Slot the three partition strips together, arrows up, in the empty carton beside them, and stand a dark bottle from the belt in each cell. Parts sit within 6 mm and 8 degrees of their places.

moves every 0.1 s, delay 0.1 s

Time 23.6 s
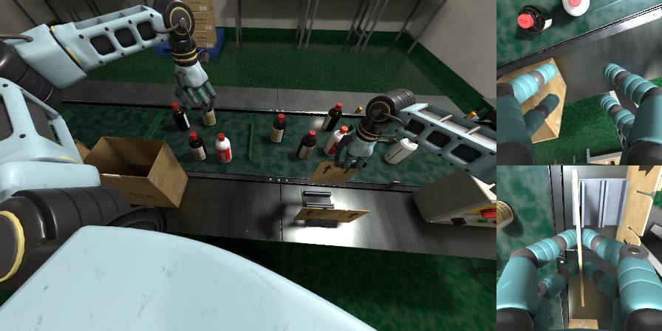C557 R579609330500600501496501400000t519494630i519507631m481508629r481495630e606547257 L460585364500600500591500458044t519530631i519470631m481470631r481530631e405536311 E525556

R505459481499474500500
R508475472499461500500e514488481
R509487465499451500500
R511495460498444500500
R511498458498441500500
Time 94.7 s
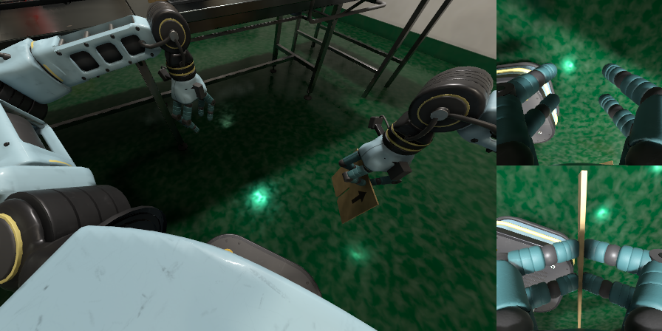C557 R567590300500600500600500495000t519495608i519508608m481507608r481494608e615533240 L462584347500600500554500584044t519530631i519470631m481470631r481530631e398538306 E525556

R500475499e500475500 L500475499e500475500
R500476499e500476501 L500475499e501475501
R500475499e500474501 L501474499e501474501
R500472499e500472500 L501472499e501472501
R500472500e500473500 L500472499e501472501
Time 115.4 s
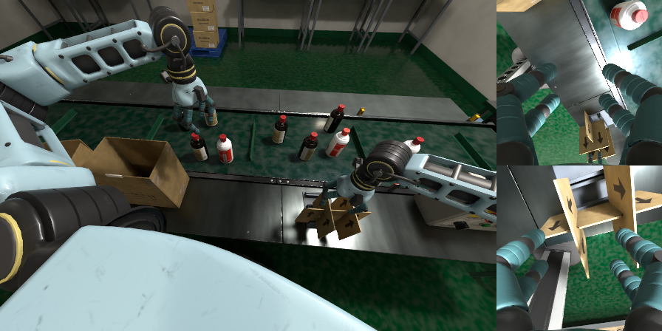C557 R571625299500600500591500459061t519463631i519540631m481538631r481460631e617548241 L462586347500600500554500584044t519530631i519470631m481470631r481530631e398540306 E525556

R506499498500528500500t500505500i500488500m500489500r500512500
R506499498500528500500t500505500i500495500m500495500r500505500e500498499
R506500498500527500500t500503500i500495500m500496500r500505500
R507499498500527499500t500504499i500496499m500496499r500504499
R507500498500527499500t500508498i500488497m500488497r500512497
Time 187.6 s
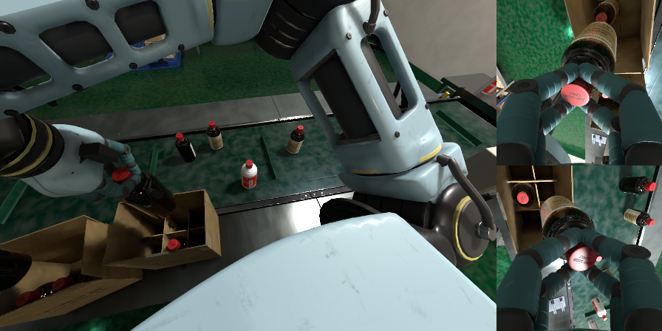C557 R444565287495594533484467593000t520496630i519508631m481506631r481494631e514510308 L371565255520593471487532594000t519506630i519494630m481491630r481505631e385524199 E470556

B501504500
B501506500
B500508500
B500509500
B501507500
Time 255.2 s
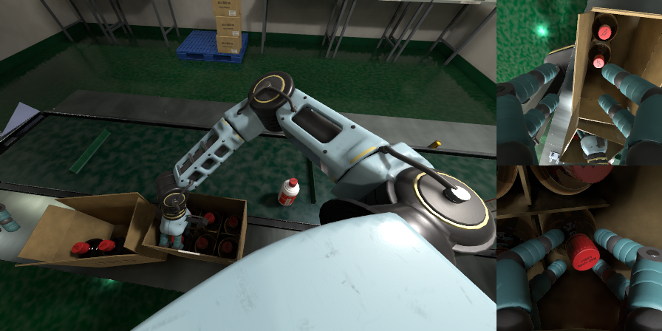C557 R444641276481593469489467406029t518478631i519522631m481522631r481478631e515554324 L375587263507599484483517597044t518530631i519470631m481470631r481530631e381534195 E470556

R502492501
R502485502
R502478503
R502475504
R502477504
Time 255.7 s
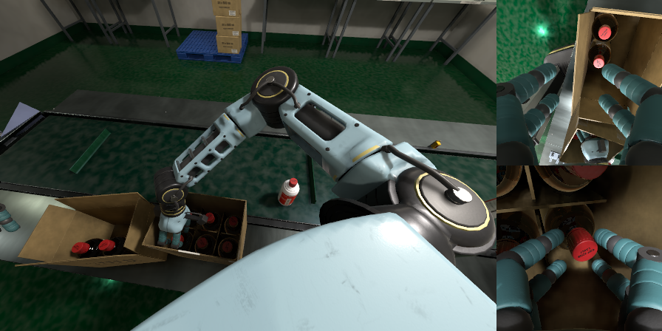C557 R444636277481593470489467406029t518478631i519522631m481522631r481478631e517550326 L375587263507599484483517597044t518530631i519470631m481470631r481530631e381534195 E470556

R502484503
hold
hold
hold
hold
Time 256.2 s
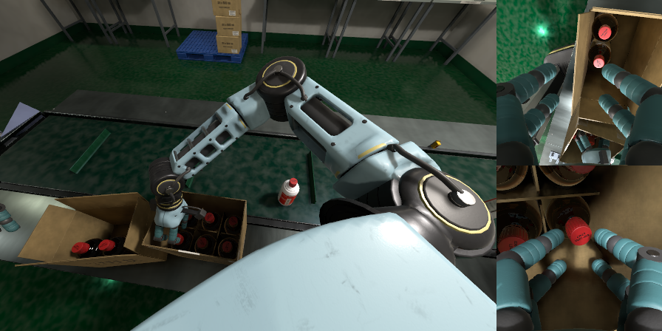C557 R445631278481593470489467406029t518478631i519522631m481522631r481478631e518548326 L375587263507599484483517597044t518530631i519470631m481470631r481530631e381534195 E470556

hold
hold
R502500500
hold
R502500500
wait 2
R503494500t500489500i500511500m500512500r500489500
R505487500t500481500i500519500m500519500r500481500e503490501
R508476501
R510465501
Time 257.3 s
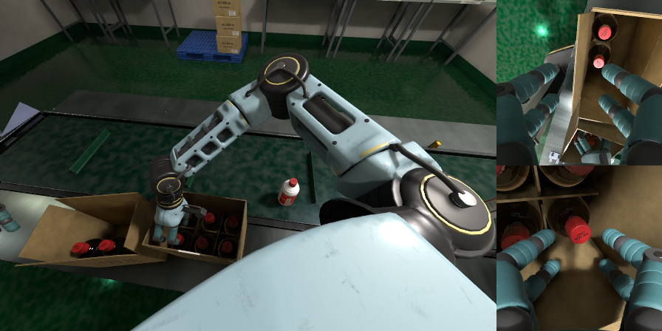C557 R446627278481593470489467406058t518462632i519536631m481536632r481464631e519545327 L375587263507599484483517597044t518530631i519470631m481470631r481530631e381534195 E470556

R514452502
R518443502
R523440503501500499500
R528443505502500498500
R534449507503500497500
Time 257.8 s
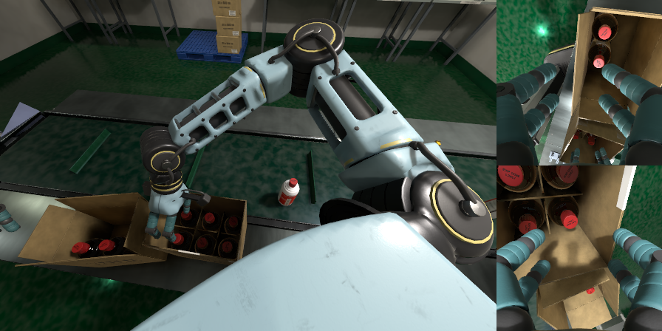C557 R453604280481594471488469406066t518459631i519541631m481540631r481459631e530533329 L375587263508598484483517597044t518530631i519470631m481470631r481530631e381534195 E470556

R539456508504499497500
R544463510505499496500
R547468511505499496500
R548471512506500495500
R547472511506500495500
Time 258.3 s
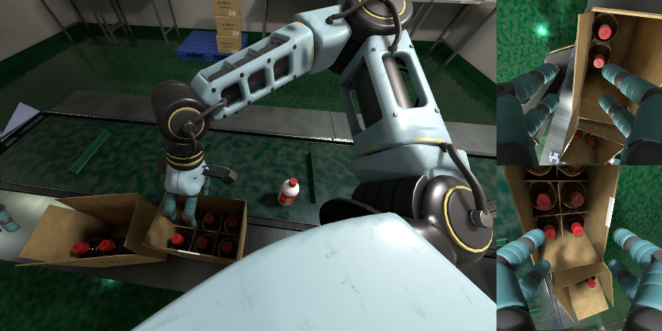C557 R471588285485596478488476404066t518459631i519541631m481540631r481459631e549524329 L375587263508599484483517597044t518530631i519470631m481470631r481530631e381534195 E470556

R542476509505500495500
R535480508504499496500
R526486506503499497500
R518490504502500497500
hold
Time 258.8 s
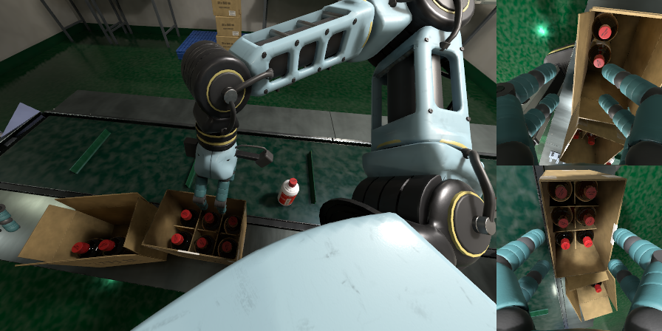C557 R485580289489598484487483402066t518459631i519541631m481540631r481459631e562522327 L375587263507599484483517597044t518530631i519470631m481470631r481530631e381534195 E470556

R505497500
hold
hold
hold
hold
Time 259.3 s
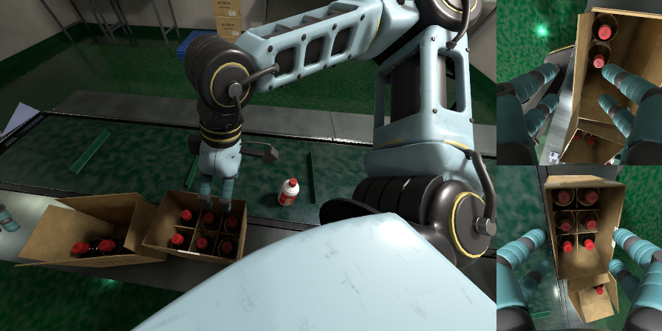C557 R486579289491598485486483402066t518459631i519541631m481540631r481459631e562522326 L375587263507599484483517597044t518530631i519470631m481470631r481530631e381534195 E470556

hold
hold
hold
hold
hold
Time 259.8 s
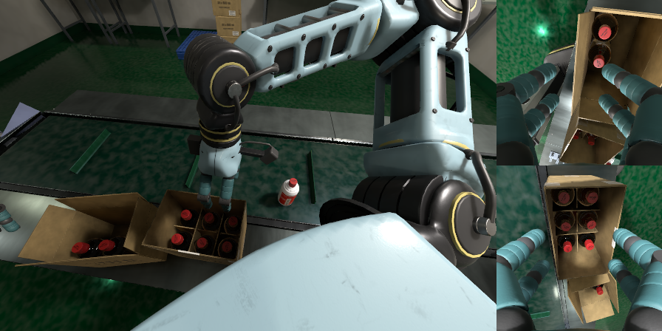C557 R486579289491598485486483402066t518459631i519541631m481540631r481459631e562522326 L375587263507599484483517597044t518530631i519470631m481470631r481530631e381534195 E470556

done
